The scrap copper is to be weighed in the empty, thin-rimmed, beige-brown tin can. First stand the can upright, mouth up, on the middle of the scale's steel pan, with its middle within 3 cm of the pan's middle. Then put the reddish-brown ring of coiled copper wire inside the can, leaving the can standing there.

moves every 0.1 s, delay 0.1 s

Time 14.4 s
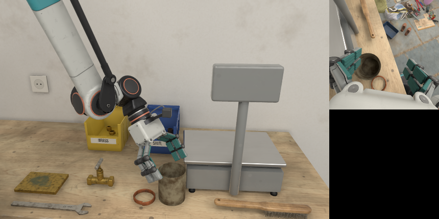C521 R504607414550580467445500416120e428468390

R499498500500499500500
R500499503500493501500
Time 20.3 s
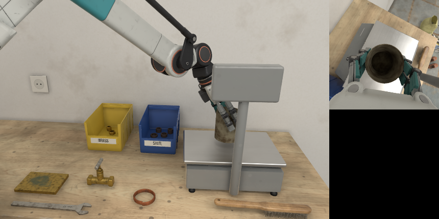C521 R555592467549587508515500401082e443482394

R500505500
R499511501
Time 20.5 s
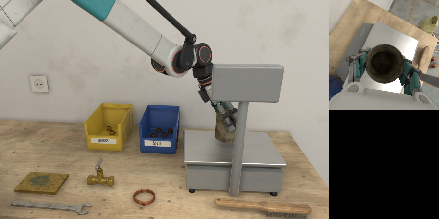C521 R555592467549587508515500401082e444482395

R499511501
R499508500
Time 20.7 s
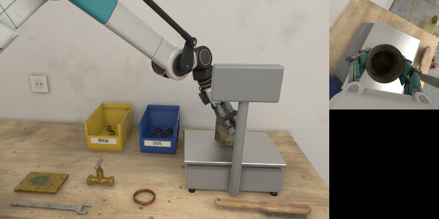C521 R555596468549587508515500401082e445484396

hold
hold
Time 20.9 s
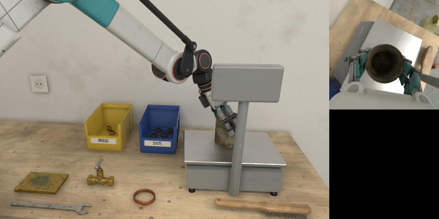C521 R555597468549587508515500401082e445485396

R499499499
hold
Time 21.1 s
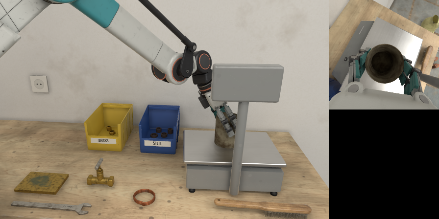C521 R555597468549587508515500401082e445485396

R499499499500500500538
hold
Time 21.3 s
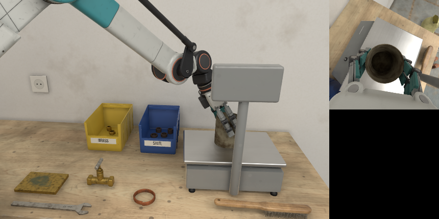C521 R555597468549587508515500401082e445485396

hold
R499499499
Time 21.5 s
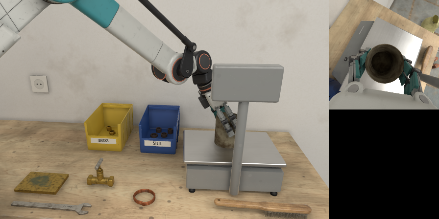C521 R555598468549587508515500401090e445485396

hold
hold
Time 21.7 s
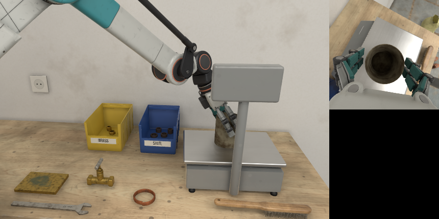C521 R555598468549587508515500401120e445485396

hold
hold
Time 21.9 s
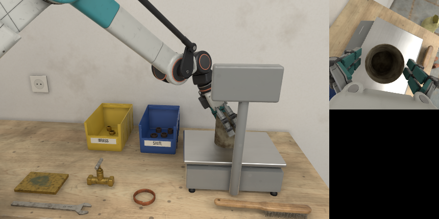C521 R555598468549587508515500401120e445485396

hold
hold
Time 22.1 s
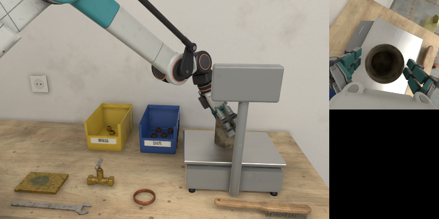C521 R555598468549587508515500401120e445485396

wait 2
R492485498
R484472496
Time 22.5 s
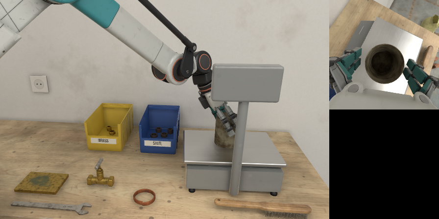C521 R555597468549587508515500401120e444483395

R474464492
R468465489500500499500
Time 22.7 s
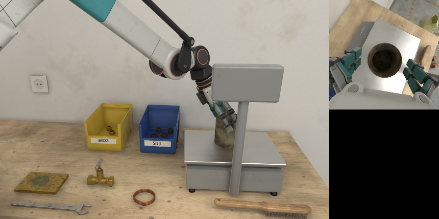C521 R551590467549587508515500401120e439477392

R461477486500499498500
R456492483501498497500
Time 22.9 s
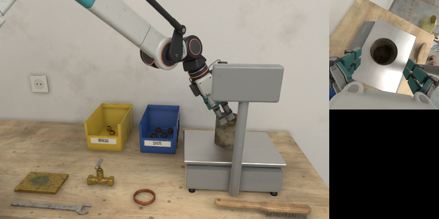C521 R543583464549587508516500401120e433470389

R455507479500499499500
R457516477499499502460
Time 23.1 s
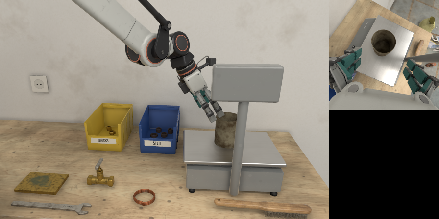C521 R533583460551585509517501401120e428465386

R461522477499499505460
R462525475498500509460
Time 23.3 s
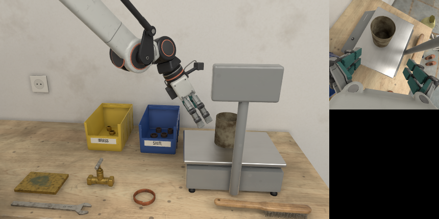C521 R522589454549587509518500402112e425463384

R463527474498500511460
R464528473498500513460
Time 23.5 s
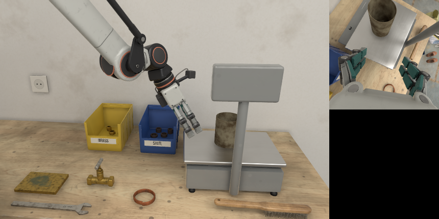C521 R514595448542590508518500402078e425463383

R465528472497500514460
R466529473497500515460
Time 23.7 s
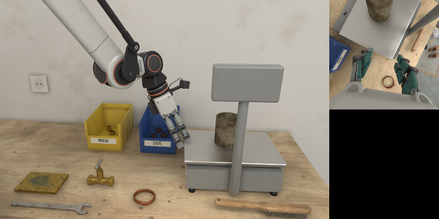C521 R508600444535593507518500402049e426463383

R466530473497500515460
R466530473497500515500
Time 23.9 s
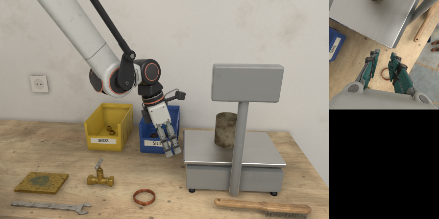C521 R501607438525597505518500402016e428464383

R467529473497500514500
R468528474497500514500
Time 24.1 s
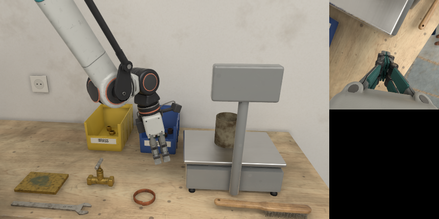C521 R494614432515599503518500402000e431466384

R474523479498500512500
R482517484499500508500
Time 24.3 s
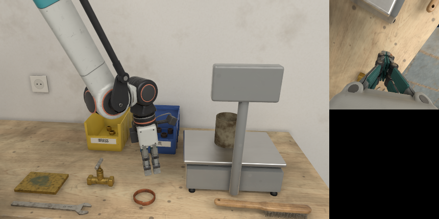C521 R486621426504600501518500402000e434469385

R490509491499500504500
R496502497499500502500
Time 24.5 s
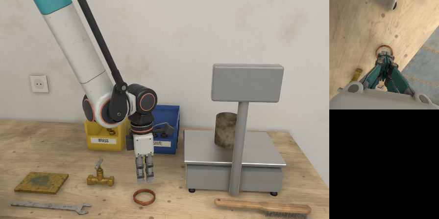C521 R484623424501600501518501402000e436470385

hold
hold
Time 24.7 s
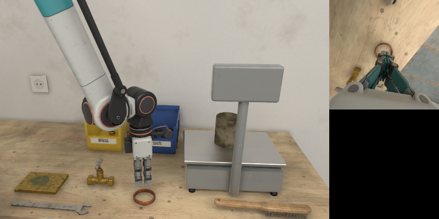C521 R484623424500600500518500402000e436470385

hold
hold
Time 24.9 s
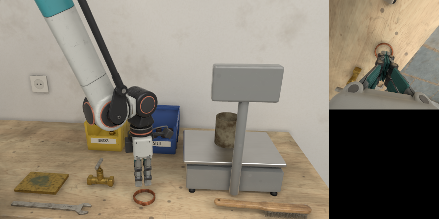C521 R484623424500600500518500402000e436470385

hold
R500499499
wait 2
